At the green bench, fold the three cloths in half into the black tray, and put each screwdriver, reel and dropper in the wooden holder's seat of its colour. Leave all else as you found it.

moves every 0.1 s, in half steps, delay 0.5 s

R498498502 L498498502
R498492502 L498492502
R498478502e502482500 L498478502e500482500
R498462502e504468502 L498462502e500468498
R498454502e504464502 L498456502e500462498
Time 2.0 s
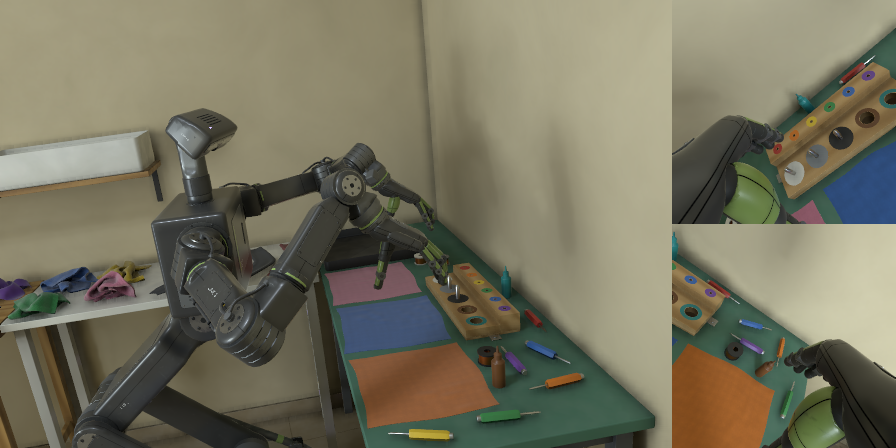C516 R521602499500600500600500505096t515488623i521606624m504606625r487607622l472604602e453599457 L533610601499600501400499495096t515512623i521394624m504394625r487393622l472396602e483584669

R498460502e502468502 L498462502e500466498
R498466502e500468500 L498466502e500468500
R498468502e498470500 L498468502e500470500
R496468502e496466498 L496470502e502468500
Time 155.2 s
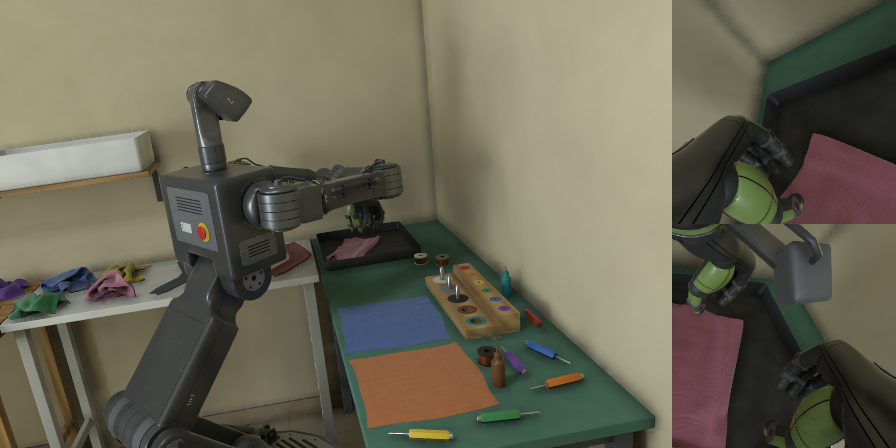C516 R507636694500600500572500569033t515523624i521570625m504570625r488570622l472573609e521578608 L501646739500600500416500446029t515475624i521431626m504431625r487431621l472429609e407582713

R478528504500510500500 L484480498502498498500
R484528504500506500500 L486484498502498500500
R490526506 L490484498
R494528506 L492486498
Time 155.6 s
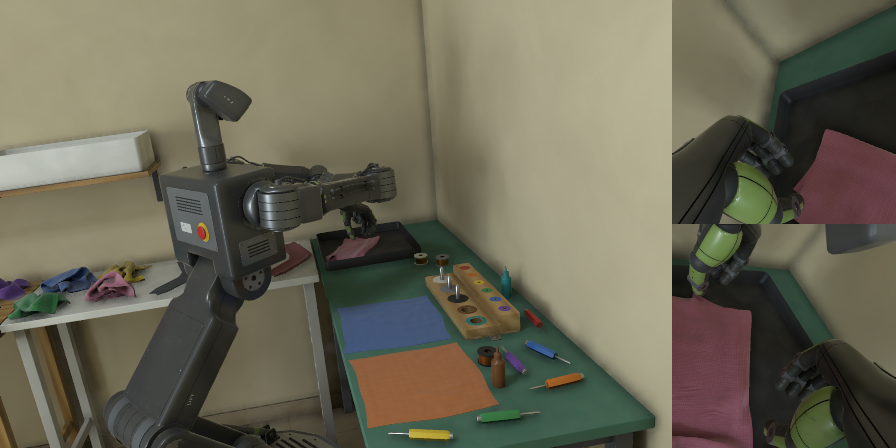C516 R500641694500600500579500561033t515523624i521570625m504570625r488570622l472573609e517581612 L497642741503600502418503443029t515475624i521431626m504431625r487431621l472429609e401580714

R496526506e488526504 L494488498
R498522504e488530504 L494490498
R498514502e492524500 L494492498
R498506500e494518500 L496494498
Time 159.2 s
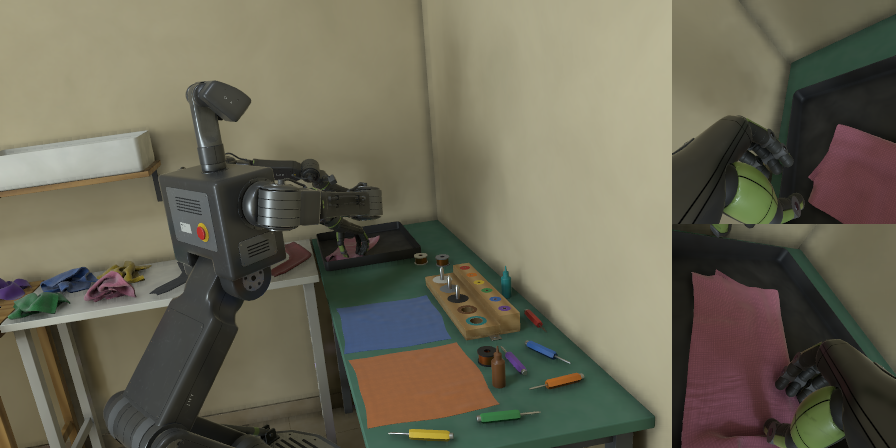C516 R493658698499600500584501555032t515524624i521570625m504570625r488570622l472573609e508594618 L491636741504600503419505442029t515475624i521431626m504431625r487431621l472429609e395577716

R514500500500494500500t501500500
R518500500500492500500
R520500500500490500500
R522500500500490498500t500501499
R524500502500490498500
R522500502500490500500t499501499
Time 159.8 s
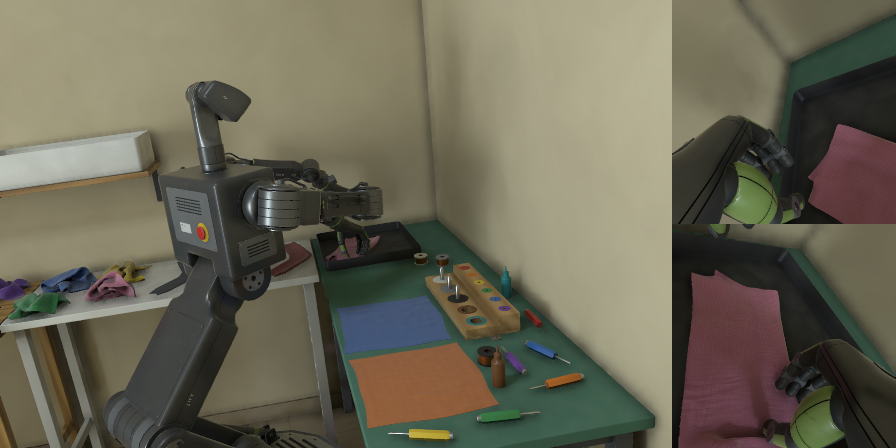C516 R494658698499600500583501556033t515523625i521570625m504570625r488570622l472573609e508594617 L491636741504600503419505442029t515475624i521431626m504431625r487431621l472429609e395577716

R522500502500490500500t499501500
R522498500500490500500
R522498500500490500500
R522500502502490500500
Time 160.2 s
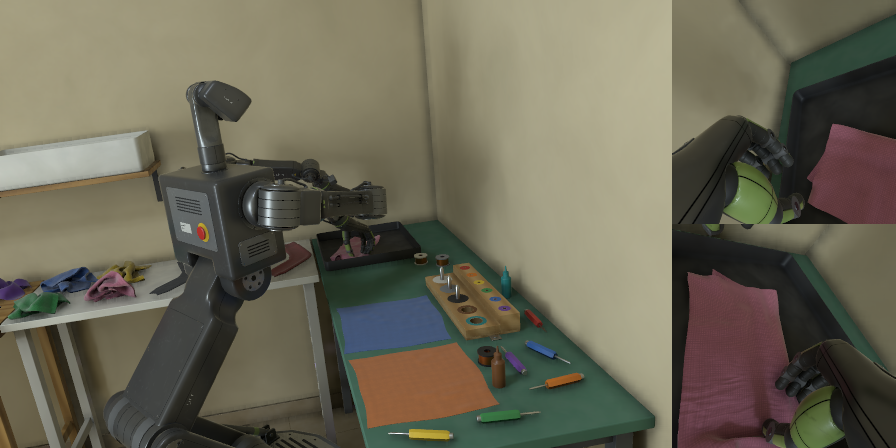C516 R499658699499600499579501561032t516523624i521570625m504570625r488570622l472573609e511593616 L491636741504600503419505442029t515475624i521431626m504431625r487431621l472429609e395577716

R522500502502490500500t499500500
R522500500500490500500
R522500502500490500500
R520500502500492500500
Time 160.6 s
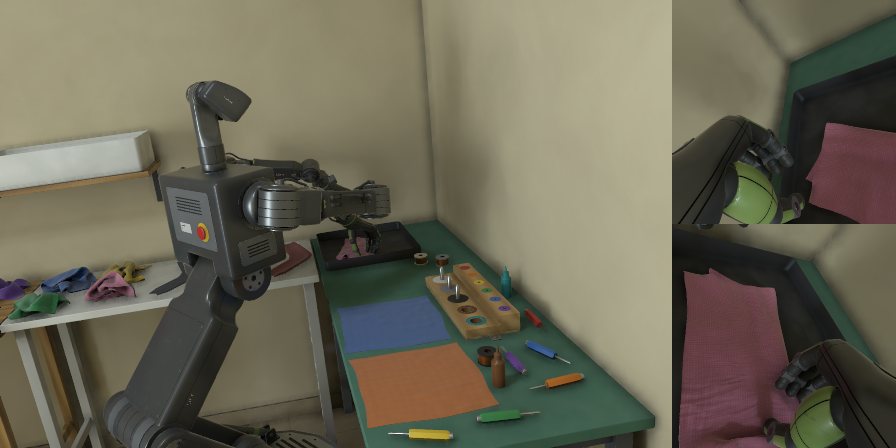C516 R503658700499600499574501568032t515524624i521570625m504570625r488570622l472573609e513592614 L491636741504600503419505442029t515475624i521431626m504431625r487431621l472429609e395577716

R518500500500492500500
R514500500500494498500
R510500498500496498500
R504500498
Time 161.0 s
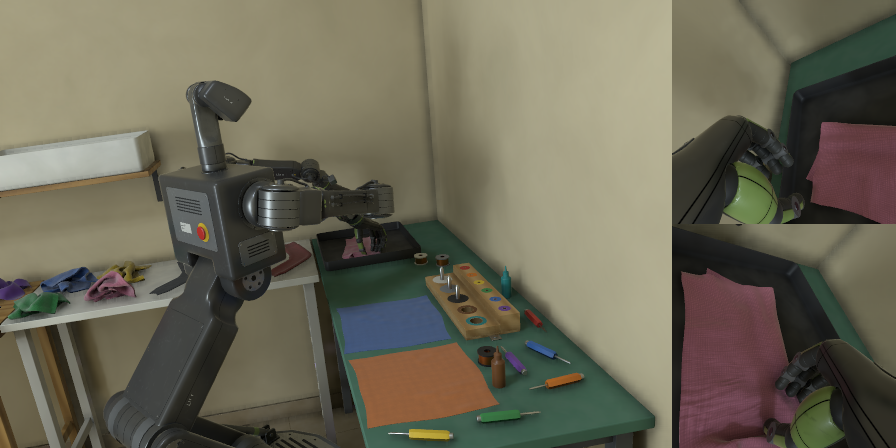C516 R508658700499600499568501573032t515524624i521570625m504570625r488570622l472573609e515592612 L491636741504600503419505442029t515475624i521431626m504431625r487431621l472429609e395577716

hold
Rt500500501
hold
hold
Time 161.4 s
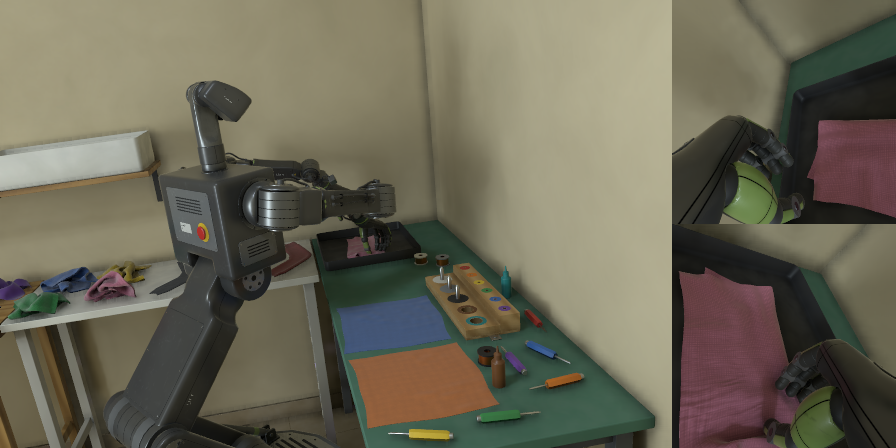C516 R512658701499600499564501577032t515524624i521570625m504570625r488570622l472573609e516591611 L491636741504600503419505442029t515475624i521431626m504431625r487431621l472429609e395577716

hold
R500496496 L500498496500498500500
R500490496502500500500 L500498496500496500500
R498476496502502500500t500499499 L500500496500494500500
R498464492t500500499 L500500496500492500500
R498456486502504500500 L502502494498488502500
R498454480502504498500 L502504494498484502500
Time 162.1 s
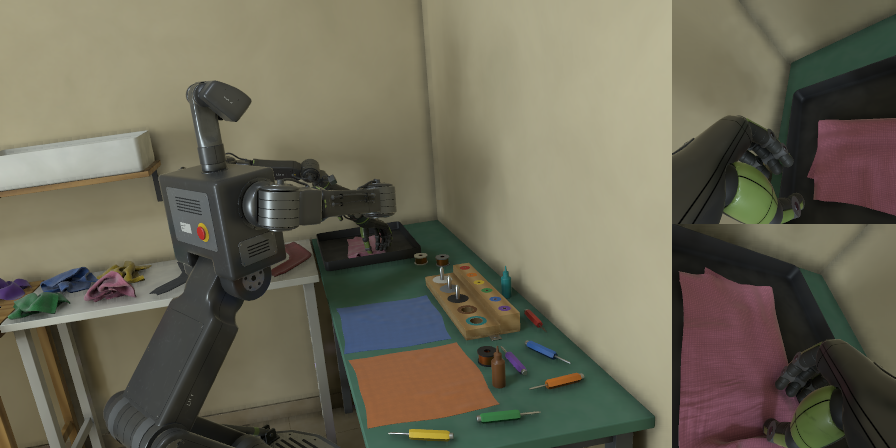C516 R512658701499600499564501577032t515524625i521570625m504570625r488570622l472573609e517591610 L491636741504600503419505442029t515475624i521431626m504431625r487431621l472429609e395577716

R494454470502504498500 L502506492498482502500
R492456460502506500500 L502508492498478502500
R492458452502506500500 L502510492500474502500
R491458448502504498500 L502512492500472500500
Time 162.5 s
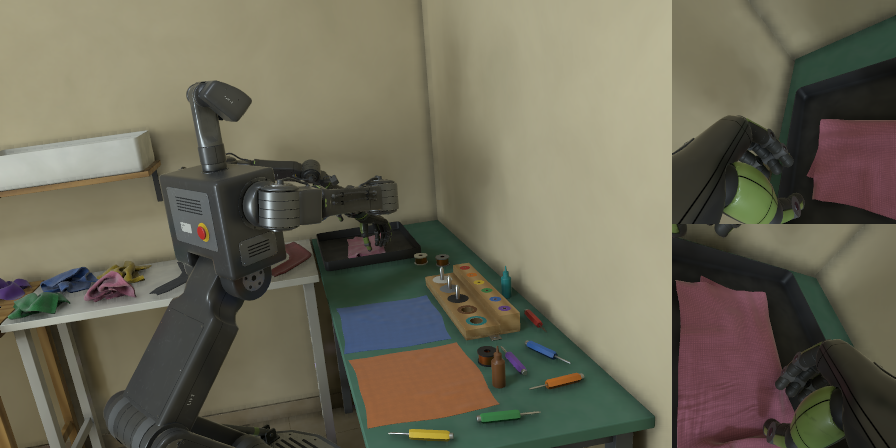C516 R512653700500600500565501576032t515523624i521570625m504570625r488570622l472573609e518589609 L491637741503600503422504437029t515475624i521431626m504431625r487431621l472429609e395577716

R489458448500504498500 L504514490498472500500
R489462450500504500500 L502514492498472502500
R490468454502502500500 L502518492498474502500
R490472456 L502522492498476502500
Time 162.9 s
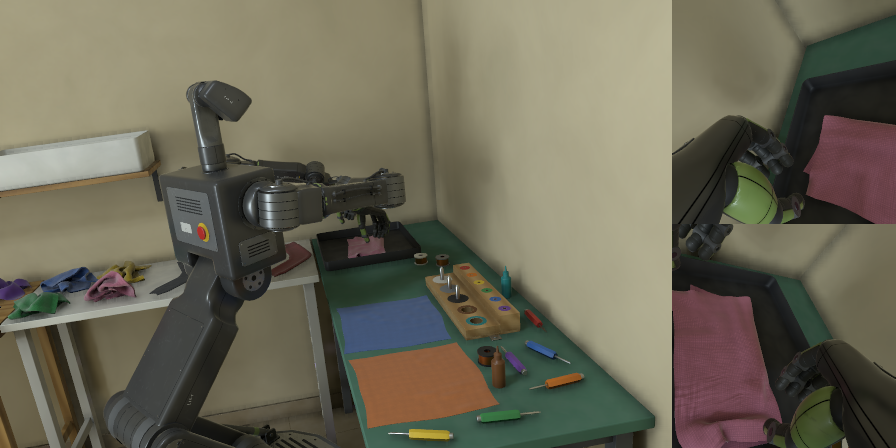C516 R511643693501600502568498574032t515524624i521570625m504570625r488570622l472573609e523584605 L492639740501600501433502426029t515475624i521431626m504431625r487431621l472429609e398578715

R490476458500500498500 L502524492500476500500
R488482460500498498500 L502526492500476500500
R488484460502496498500 L502530492500476500500
R490486462 L502530492500478500500
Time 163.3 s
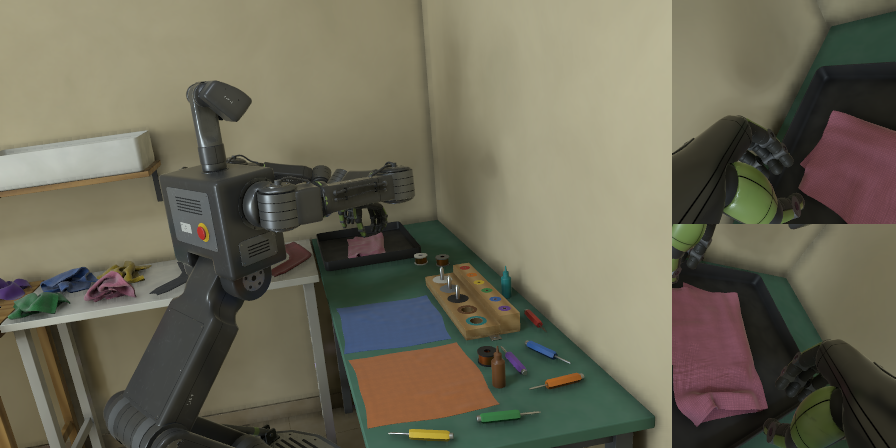C516 R509634683502600503570496572032t515524624i521570625m504570625r488570622l472573609e528579598 L492642739500600500451501413029t515475624i521431626m504431625r487431621l472429609e403579714

R490488466500498500500 L502526494500480500500
R490488472500496500500 L500522494500482500500
R492492480 L500514496500488500500
R496494488 L500508496500494500500
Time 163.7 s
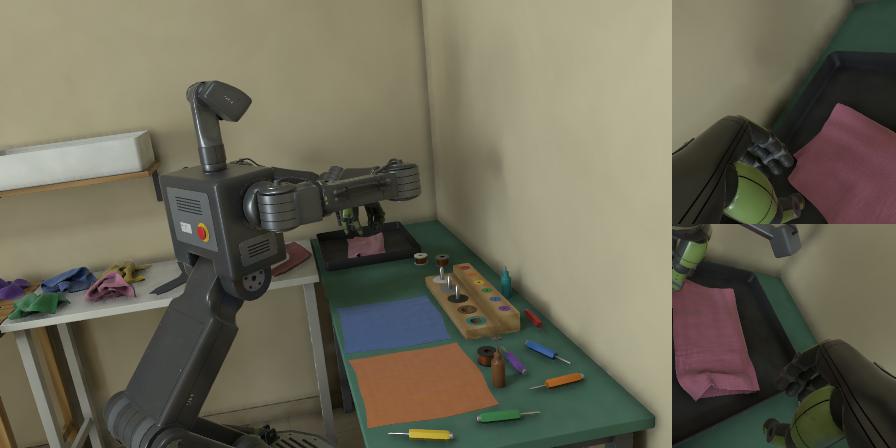C516 R507630674504600504569494572032t515524624i521570625m504570625r488570622l472573609e531576592 L493649737500600499468499405029t515475624i521431626m504431625r487431621l472429609e409582712

R498496494500500498500
hold
hold
hold
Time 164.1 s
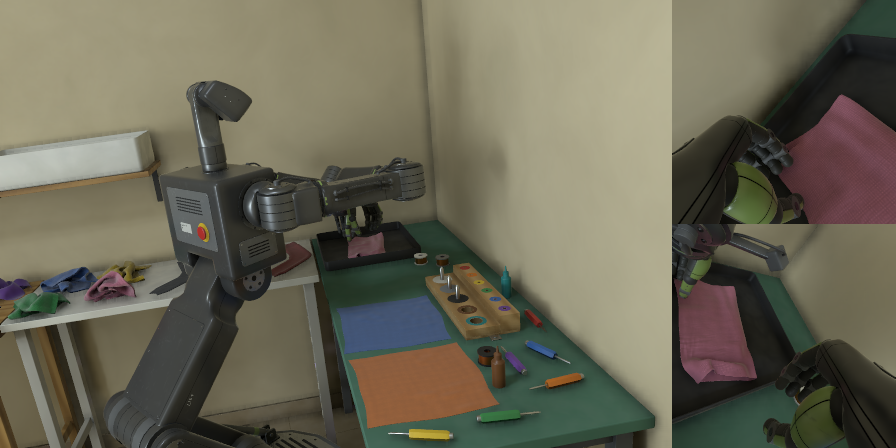C516 R505627667504600506567493574032t515524624i521570625m504570625r488570622l472573609e533575586 L493655736500600499483499402029t515475624i521431626m504431625r487431621l472429609e414586709

hold
L498496500
R498498500
L498498500
hold
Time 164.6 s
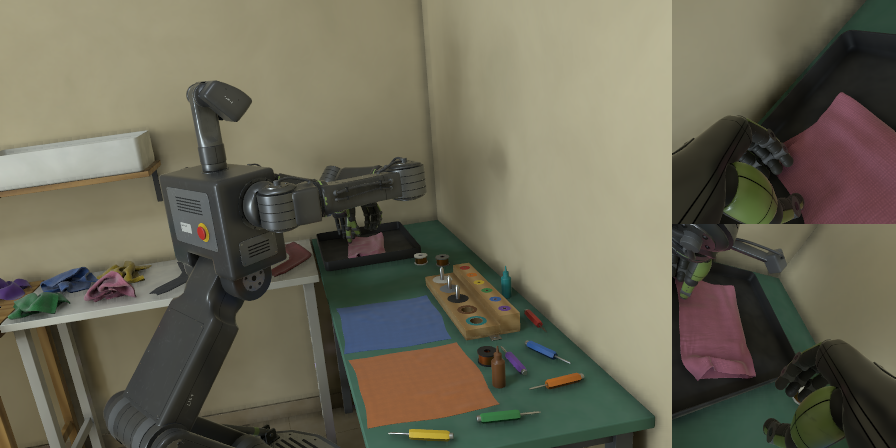C516 R505627666505600505567493574032t515524624i521570625m504570625r488570622l472573609e533574586 L493656736500600499484499401029t515475624i521431626m504431625r487431621l472429609e415587709

L498498498500498500500
hold
L500500500500496500500
L502504504500490500500
L502508506500484500500
L500508506500484500500
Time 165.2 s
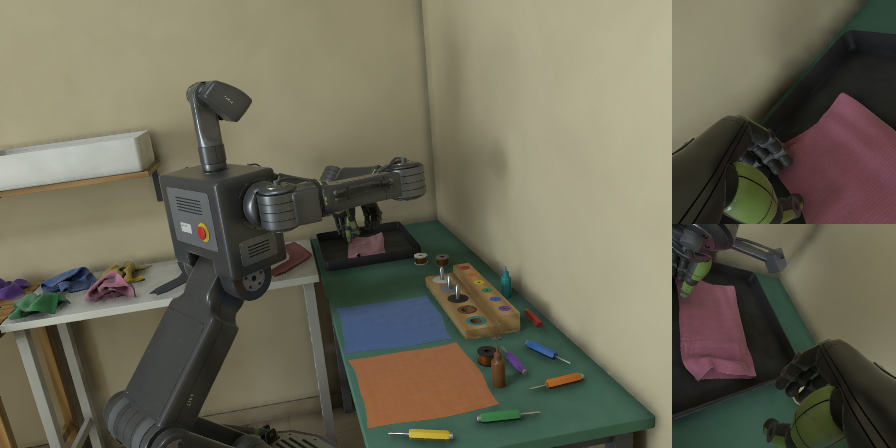C516 R504627666505600505567493574032t515524624i521570625m504570625r488570622l472573609e533574586 L493656737500600499483499401029t515475624i521431626m504431625r487431621l472429609e415587709

L500506502500490500500
L498504500
L498504498500498500500
hold
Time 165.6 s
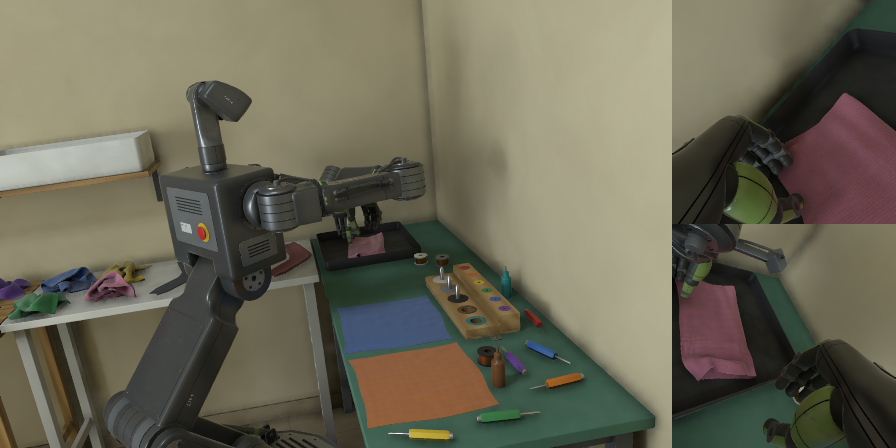C516 R504627666505600505567493574032t515524624i521570625m504570625r488570622l472573609e533574586 L493657737500600499489499401029t515475624i521431626m504431625r487431621l472429609e417588708

hold
hold
Lm500499500
hold
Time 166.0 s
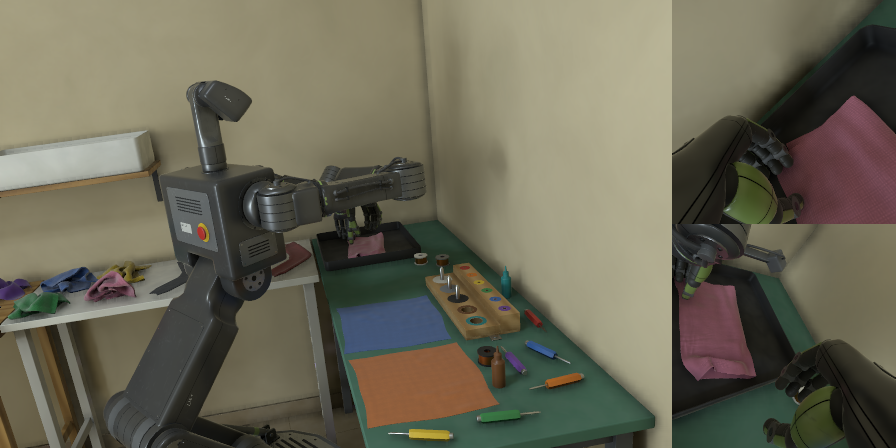C516 R504627666505600506567493574032t515524624i521570625m504570625r488570622l472573609e533574586 L494658738500600499496499400029t515475624i521432625m504431625r487431621l472429609e419588707

hold
Li501498500
hold
Lt501500500
Li500498501
Lt500495500i500503500m500504500r500505500l500505500
Li500504500
Lt500495500i500505500m500505500r500505500l500505500
Lt500496500m500505500r500505500l500506500
Lt500496500i500504500m500505500r500505500l500506500
L498502498t500496500i500504500m500505500r500505500l500506500
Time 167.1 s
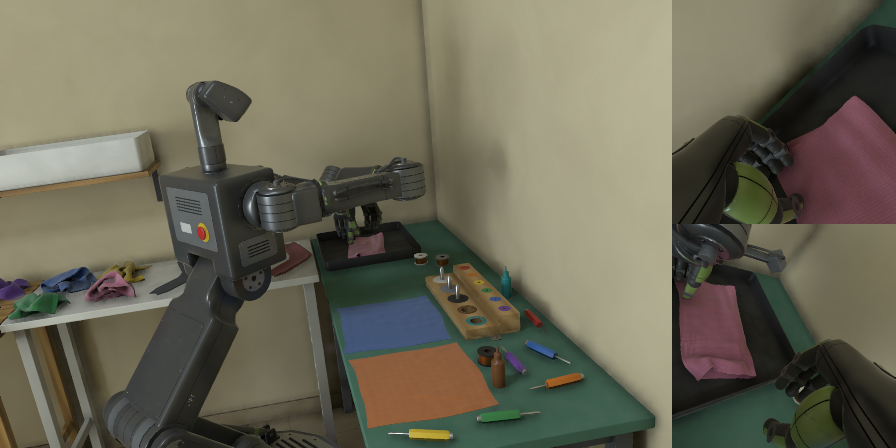C516 R504627666505600505567493574032t515524624i521570625m504570625r488570622l472573609e533574586 L494658738500600499496499400029t515475624i521432625m504431625r487431621l472429609e419588707

Lt500496500i500504500m500505500r500505500l500506500
Lt500495500i500504500m500505500r500505500l500506500
Lt500495500i500504500m500505500r500505500l501506500
L498504496t500495500i500504500m500505500r500505500l501506500
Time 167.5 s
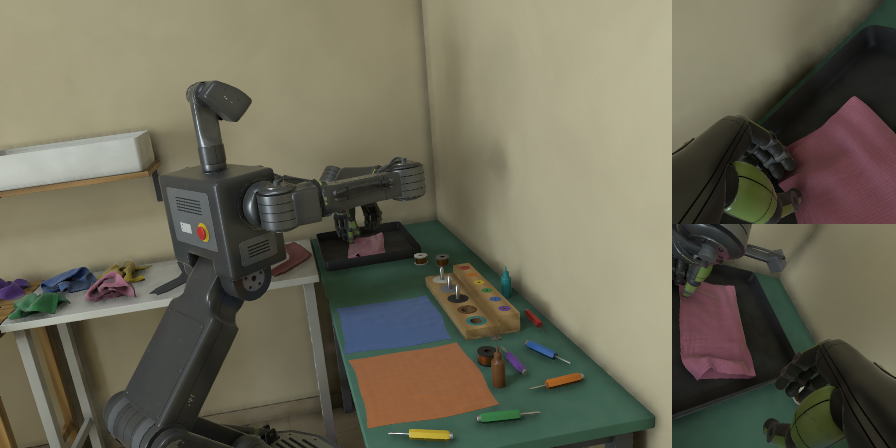C516 R504627666505600505567493574032t515524624i521570625m504570625r488570622l472573609e533574586 L494658738500600499496499400017t515469624i521437625m504438625r487438621l472437610e419588707

Lt500495500i500504500m500505500r500505500l500506500
Lt500495500i500504500m500505500r500505500
Lt500494500i500505500m500505500r500505500
Lt500493499i499506499m500505499
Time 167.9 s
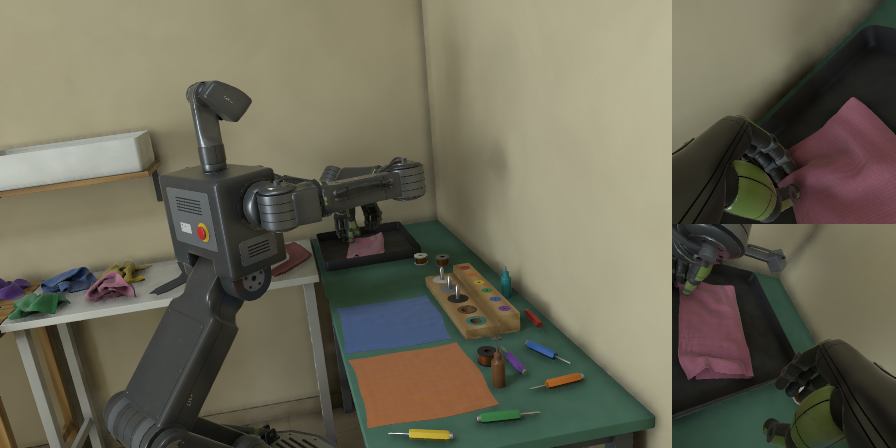C516 R504627666505600505567493574032t515524624i521570625m504570625r488570622l472573609e533574586 L494658738500600499496499400006t515464625i521442625m504444625r487444622l472445610e419588707

L496504498t500497499i499507499m500502499
Lt501489496m500504498
Lt503473489i499513494m501508496
L498502498t505459479i498520490m501512494
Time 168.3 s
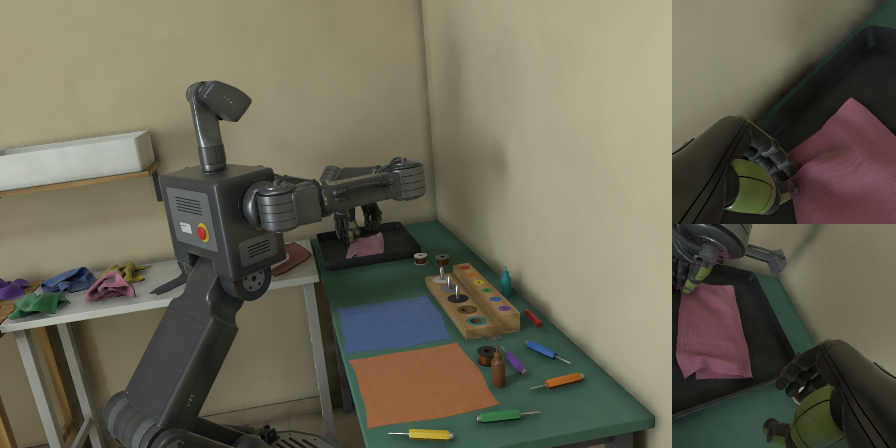C516 R504627666505600506567493574032t515524624i521570625m504570625r488570622l472573609e533574586 L494657738500600499496499400000t515461625i522446626m504449626r487451622l472451610e419588707

Lt506455474i497523488m501512493
L498502498i497523488m500512493
hold
L498504498
